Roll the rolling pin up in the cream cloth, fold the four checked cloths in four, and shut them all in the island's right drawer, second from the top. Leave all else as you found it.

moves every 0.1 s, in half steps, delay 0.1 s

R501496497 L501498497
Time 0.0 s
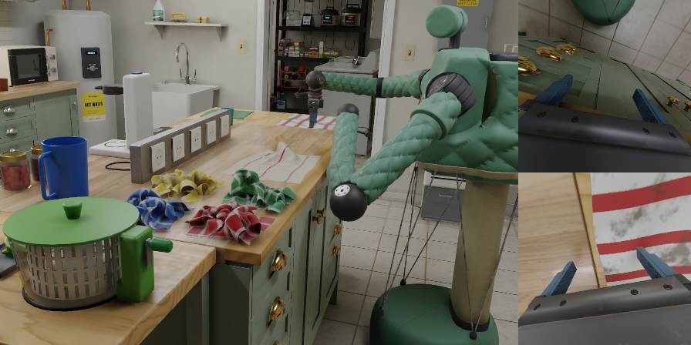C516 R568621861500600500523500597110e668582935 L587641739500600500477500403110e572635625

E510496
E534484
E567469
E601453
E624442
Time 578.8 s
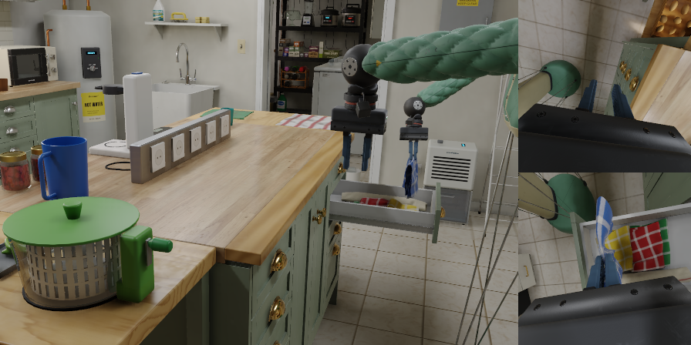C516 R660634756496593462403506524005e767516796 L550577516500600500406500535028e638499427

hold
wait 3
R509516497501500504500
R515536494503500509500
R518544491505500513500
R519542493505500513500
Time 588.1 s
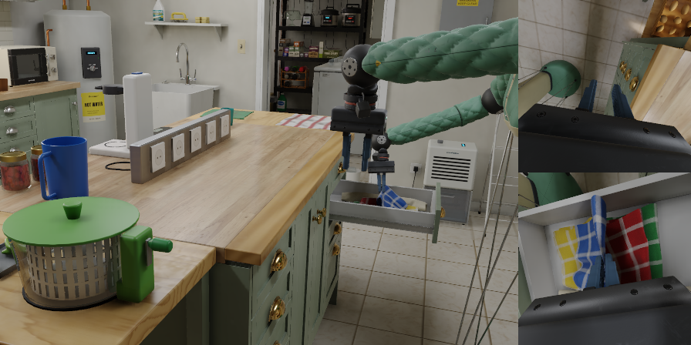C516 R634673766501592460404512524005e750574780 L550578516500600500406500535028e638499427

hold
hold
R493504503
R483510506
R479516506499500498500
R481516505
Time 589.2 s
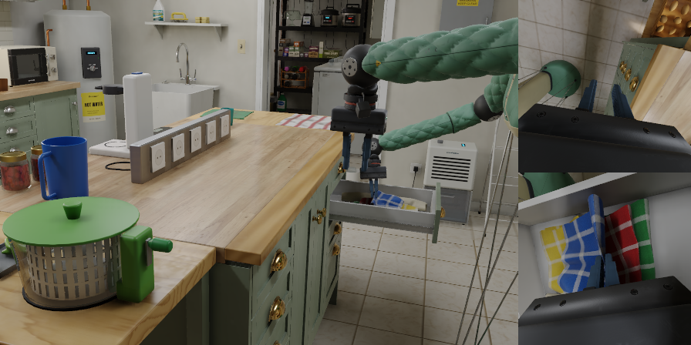C516 R627681769503591460404514524005e741581776 L550578516500600500406500535028e638499427

R493522503
R497522503
R499520503
R500512500
hold
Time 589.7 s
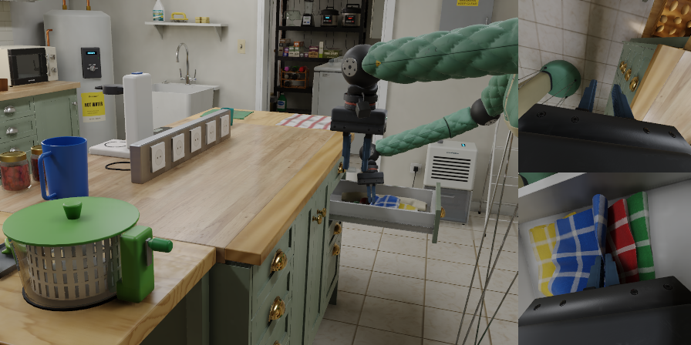C516 R625688769504591460404515524005e737585774 L550578516500600500406500535028e638499427

hold
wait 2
R501498502500500500504
R501498502501500502513
R498498501
R498498501501500502508
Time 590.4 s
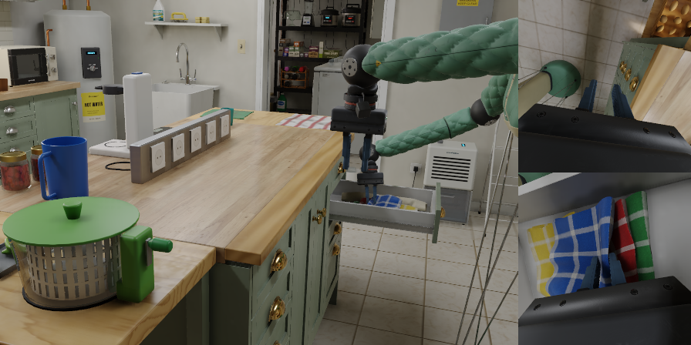C516 R625688769503592460404514524018e737586774 L550578516500600500406500535028e638499427

R499498503
R499498503501500502500
R493494505501500504500
R489490506500500506504
R486484509501500508500
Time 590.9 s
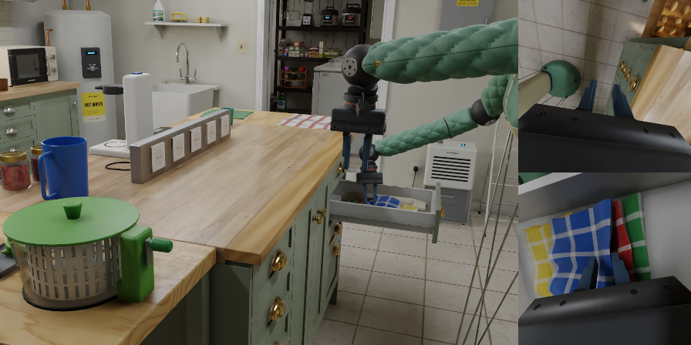C516 R623687770501592461404512524030e737586774 L550578516500600500406500535028e638499427

R485480510503500507500
R486476509503500509500
R488474509504500511500
R492470507505500513500
R495464508506500515500
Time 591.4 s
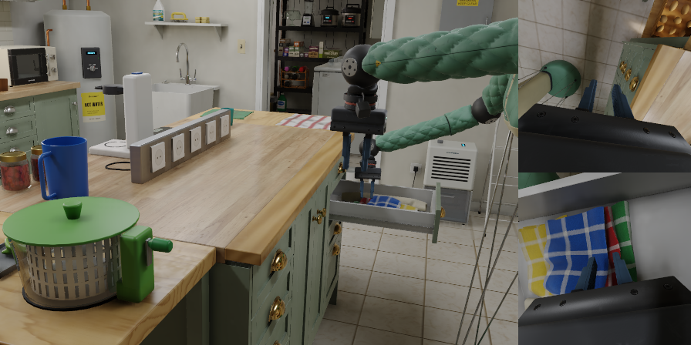C516 R619681772492593464403501524030e739583775 L550578516500600500406500535028e638499427

R500458506508502516500
R503452503513502519503
R510444498516502520500
R516436496516504520505
R521432494514504520500
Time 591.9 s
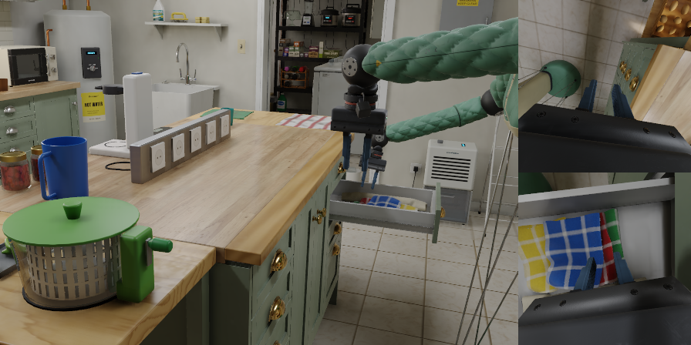C516 R620669773478594474404485525035e749576779 L550577516500600500406500535028e638499427

R523430493514504520500
R517454494509502512500
hold
hold
hold
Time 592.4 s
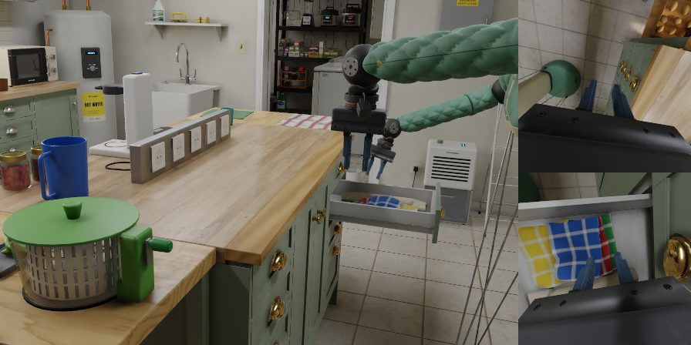C516 R623658771468593482407472525035e760564783 L551577516500600500406500535028e638499427

R540490494503502501496
R578480486508504504493
R596476481510504503500
R595480479510504503496e549416518
R589486482509504501500
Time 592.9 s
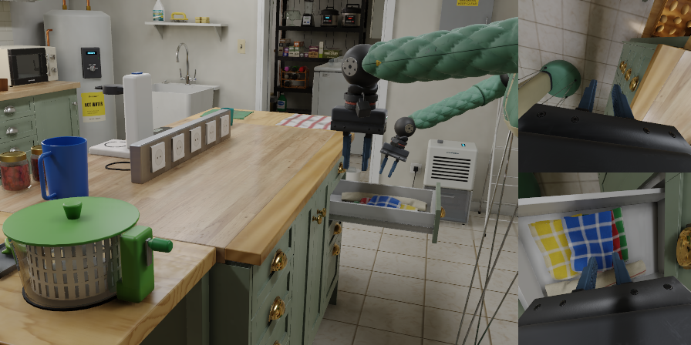C516 R638655769466593488408470526024e769551787 L551577516500600500406500535028e638499427

R587490481509504501496
R587492481509504501500
R584496479509506501496e492396529
R588498478510506503500e468388533
R593500476508504504496
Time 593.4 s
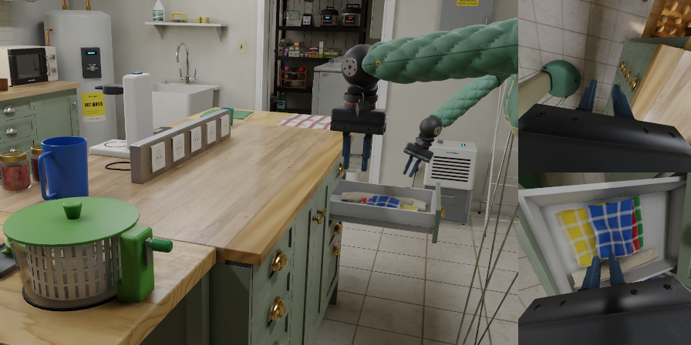C516 R660654764464593498410466528016e774525792 L550578516500600500406500535028e637499427

R598504470505504502500
R601508469508504504497
R600510471508504504500
R597512473508504504500
R583516477508504504500
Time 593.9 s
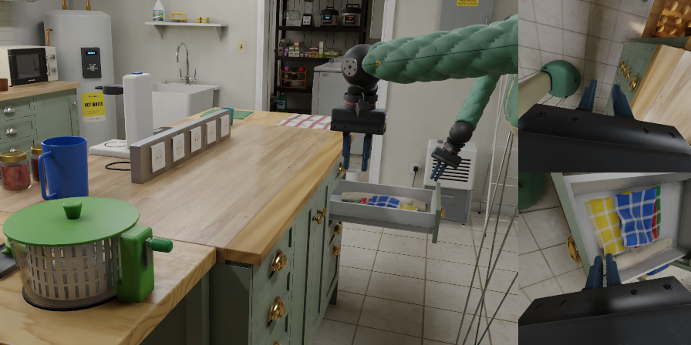C516 R688656755461592506412461528008e764502798 L550578516500600500406500535028e637499427

R571520480508504504492
R555522486508506504500
R535524491508506504500
R516534496506502504500
R506544498503500503500
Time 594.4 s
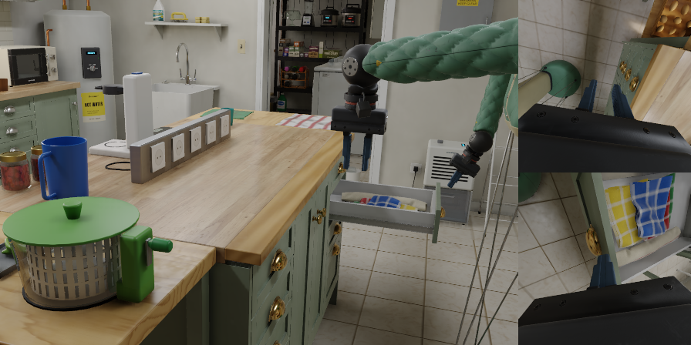C516 R700663752458590514415456529000e769509796 L551577516500600500406500535028e637499427

R501550502501500504500
R499546503501500504500
R497538503502500506500
R494524502502500506500
R490514502501500504500
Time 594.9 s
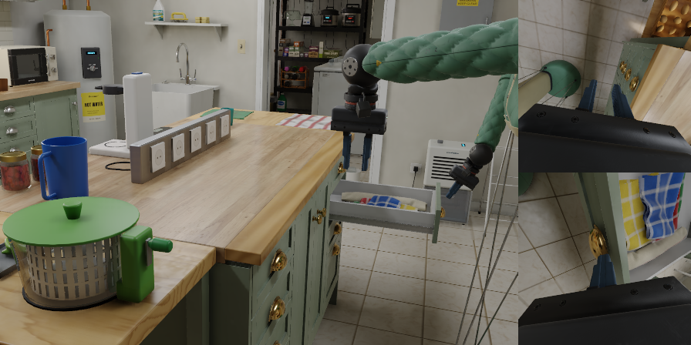C516 R699674752455588515417453528000e777521792 L551577516500600500406500535028e637499427

R489508504501500504500
R493502503
hold
hold
hold
R498498501501500502500
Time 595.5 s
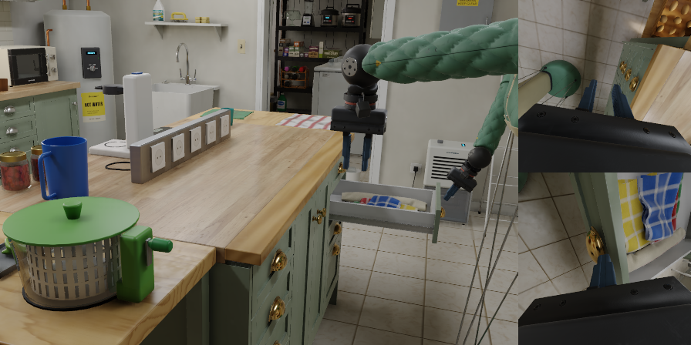C516 R697676753453587515417451528000e780525790 L550577516500600500406500535028e637499427

R493498503
R489498504
R489498504501500502500
R487500505
R487500505501500502500
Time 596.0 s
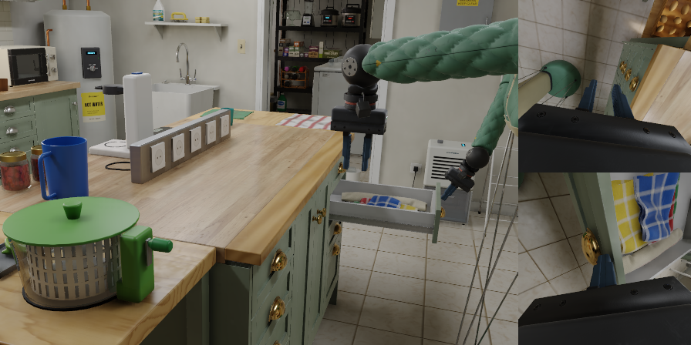C516 R694676754452586516418450528000e780527790 L550577516500600500406500535028e637499427

R483498506501500504500
R481498507
R478498508501500504500
R476498509500500504500
R476498509501500504500
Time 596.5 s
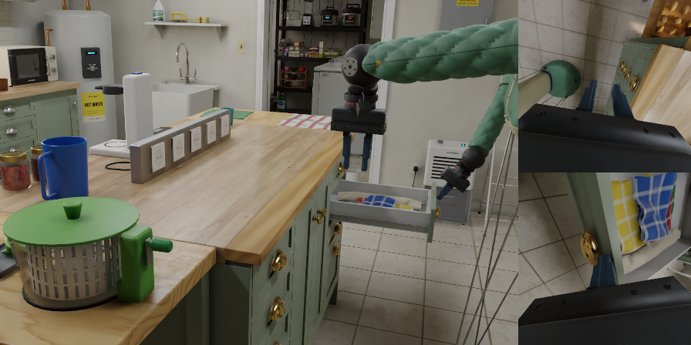C516 R690676755450585517419448527000e780529789 L550577516500600500406500535028e637499427

R474498510501500504500
R474498510502500506500
R470498511
R468498512502500506500
R464498513503500507500
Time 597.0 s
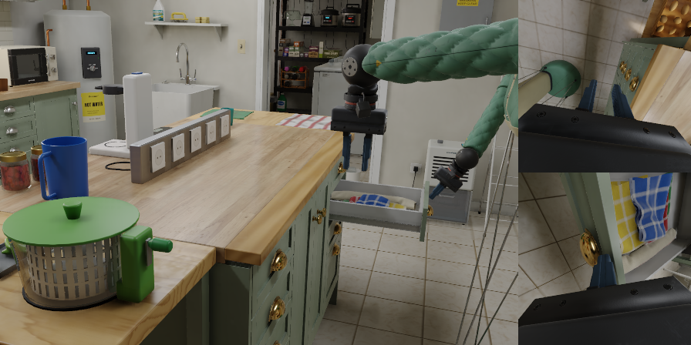C516 R682676758448583517421445527000e780532788 L551577516500600500406500535028e637499427

R460498513503500509500
R456498514503500509500
R454498515503500509500
R452498516503500509500
R451500516502500510500
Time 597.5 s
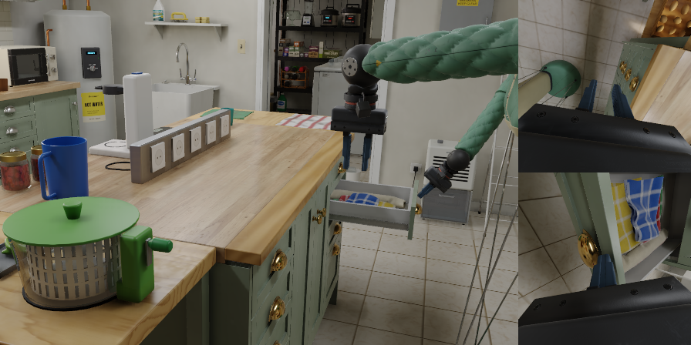C516 R670676762441578520426438525000e781541785 L550577516500600500406500535028e637499427

R449500517502500510500
R449500517503500509500
R449498519503500509500
R449498519503500509500
R449498519503500507500
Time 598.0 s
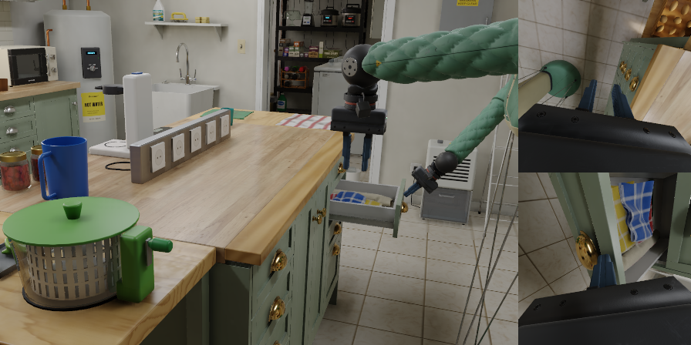C516 R657676766435573522431432524000e780549783 L550578516500600500406500535028e637499427

R451500518503500507500
R451500516503500509500
R452500516503500509500
R452498516503500509500
R449498519503500509500
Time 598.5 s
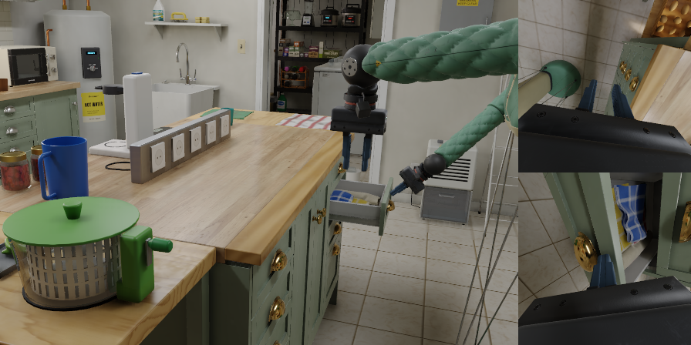C516 R642677771429567524437426522000e777561778 L550578516500600500406500535028e637499427

R449498519503500509500
R449498519503500507500
R451498518503500507500
R447498518502500510500
R449498517502500510500
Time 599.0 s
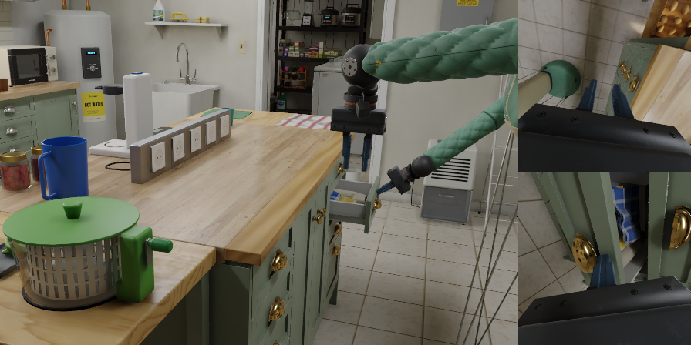C516 R629677776425561525443420520000e772571775 L550578516500600500406500535028e637499427

R449498517503500509500
R451498516503500509500e470536488
R452498516503500509500e469536486
R455498517503500507500e472538483
R457500516503500507500e475540477
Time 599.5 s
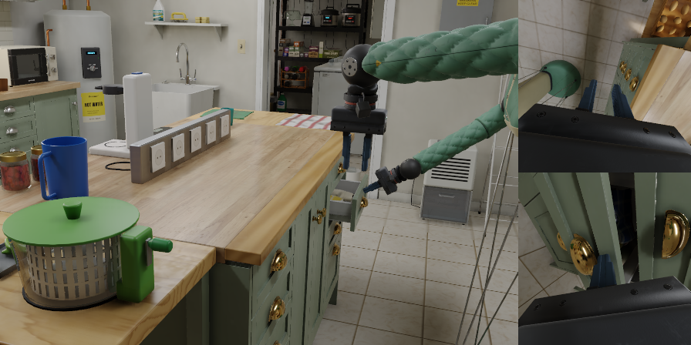C516 R615677780420554527449416518000e766580770 L550577516500600500406500535028e637499427

R459500515503500509500e475540477
R463498514503500509500e478540474
R464498513503500509500e478540474
R466498513503500507500e477534479
R470498511500500506500e475528484
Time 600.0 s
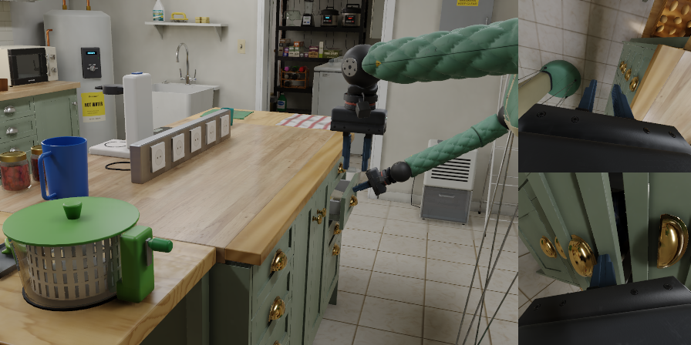C516 R606677784417547528455412515000e762588765 L550578516500600500406500535028e637499427

R472498510500500504500e475524486
R476498509501500504500e477522485
R478498508502500506500e477524485
R479498508e479522484
R487498505501500502500e484514491
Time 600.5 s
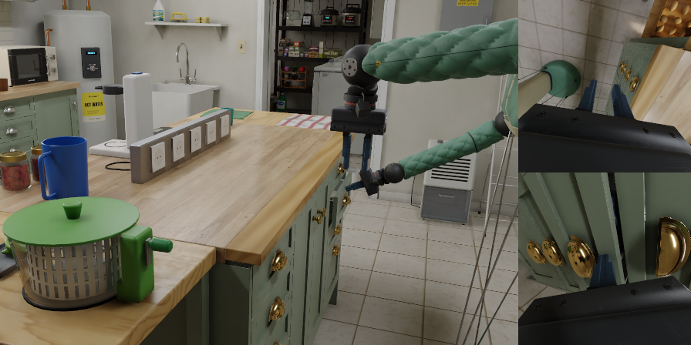C516 R599677786415543529459410514000e757594761 L550578516500600500406500535028e637499427

Re490506497
hold
hold
R494498502
R489498504
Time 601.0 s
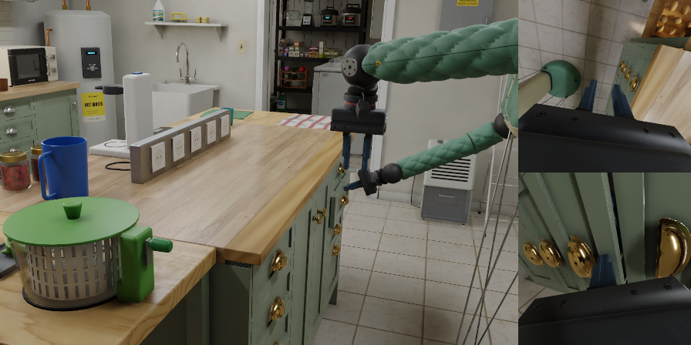C516 R597677786414543529459410514000e756596760 L550578516500600500406500535028e638499427

R485498506
R487498505
R491498503
R493498503
R495498504
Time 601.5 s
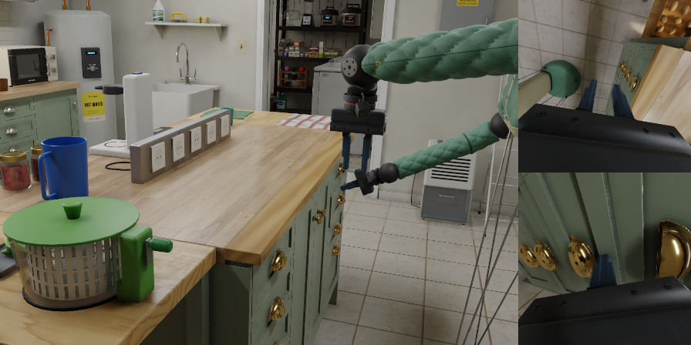C516 R594677787414543529459410514000e753596760 L550578516500600500406500535028e638499427

R495498504
R497500503
R496498501
R498498501
hold
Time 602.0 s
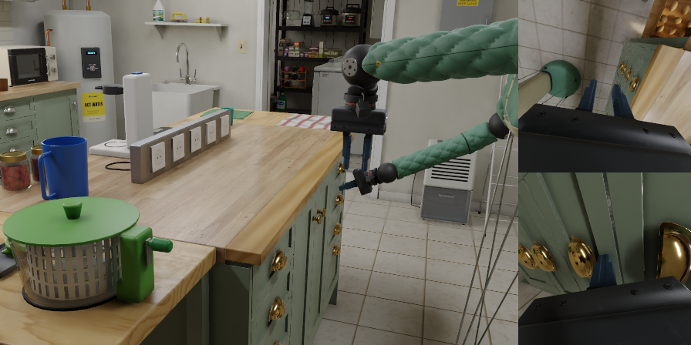C516 R592677788414543529459410514000e751597761 L550578516500600500406500535028e638499427

hold
hold
R501498502
R499498503
R499498503
R497498503
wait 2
R510498498500500500510 L503496501500500500505
R521496494499500498508 L503496501500500500508
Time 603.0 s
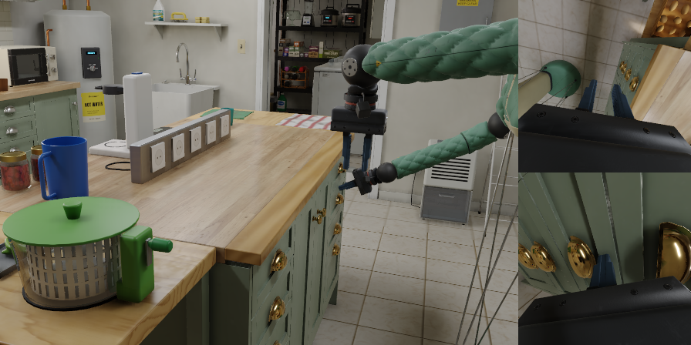C516 R592677788414543529459410514000e751596761 L550578516500600500406500535028e637499427

R533494490
R535488491499500498500 L504496500500500500508
R541488489499500496504e522472519
R538484488499500496517e520466525 L503496501500500500508
R542486487498500494500e518454536
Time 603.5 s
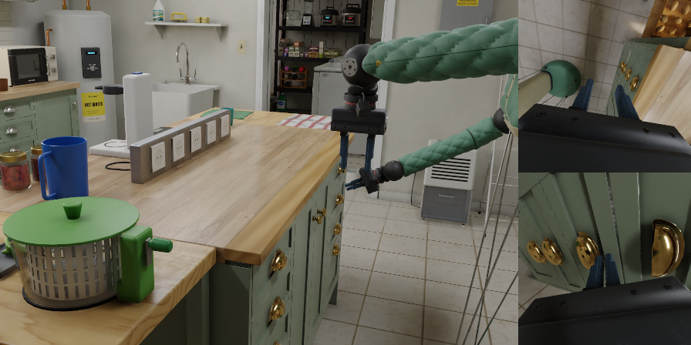C516 R600675785416546528457411515008e757592764 L551577516500600500406500535048e638499427

R546484485496500489518e514440548 L503498501501500502509
R548478486495500487500e511428553
R551474483495500487513 L503496501500500500508
R554468480495500487500
R556464479495498487514 L503498501500500500508
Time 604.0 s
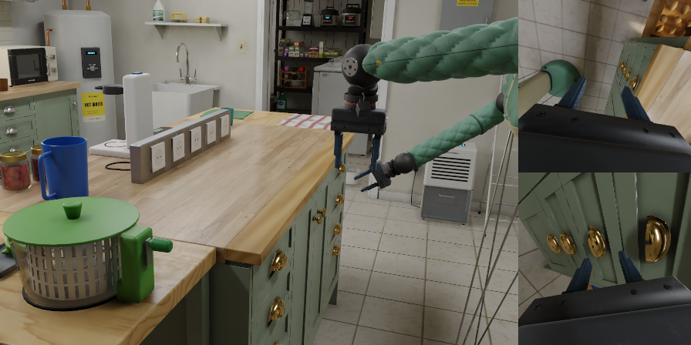C516 R614669780422556527447417518049e764571777 L550577516500600500406500535065e638499427

R559458480495498487500
R563454479495500487513 L502496499500500500508
R566450476494500485500 L502496499
R566448476495500487513 L503498501500500500509
R568444477495500487500 L503498501
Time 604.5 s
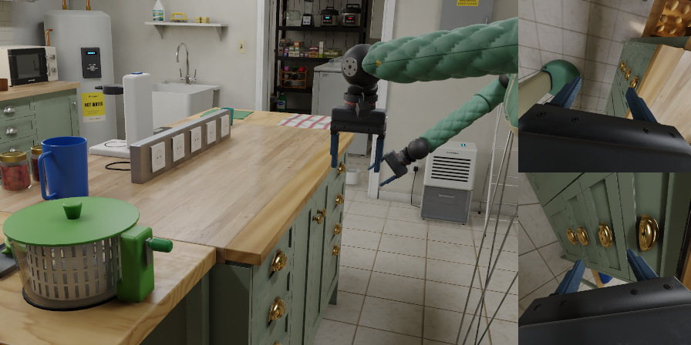C516 R630657775429566524437425522089e768547788 L550578516500600501406500535090e638499427

R566446476495498487500
R544462486
hold
R502498499
hold
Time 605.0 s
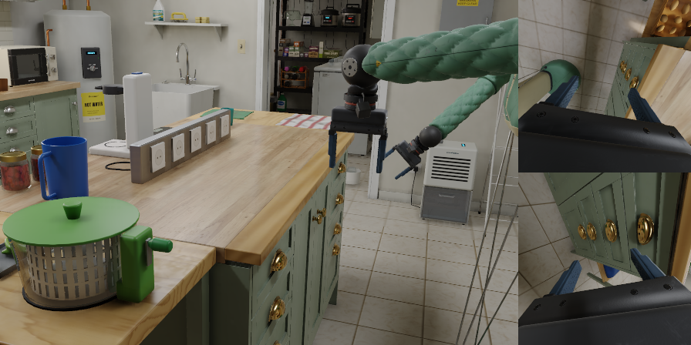C516 R639650771433571522433430523089e769533793 L550578516500600501406500535090e637499427

hold
hold
hold
hold
hold
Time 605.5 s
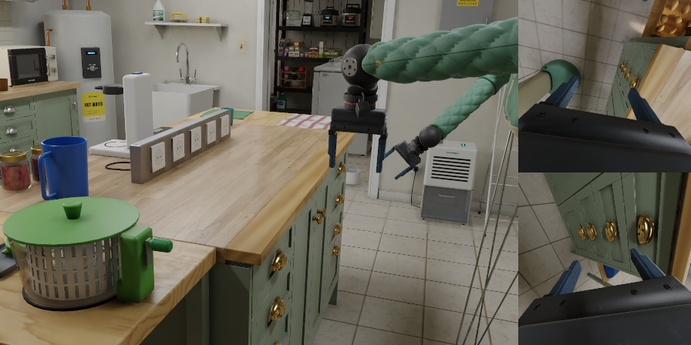C516 R639650771433571522433429523089e769533792 L550577516500600500406500535090e637499427

hold
hold
hold
hold
hold
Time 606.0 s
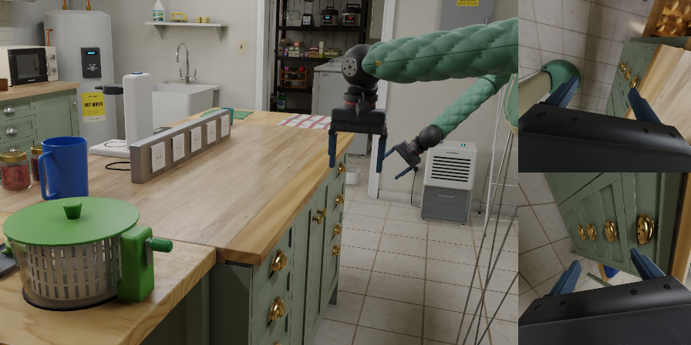C516 R639650771433571522433429523089e769533792 L550578516500600500406500535090e637499427

done
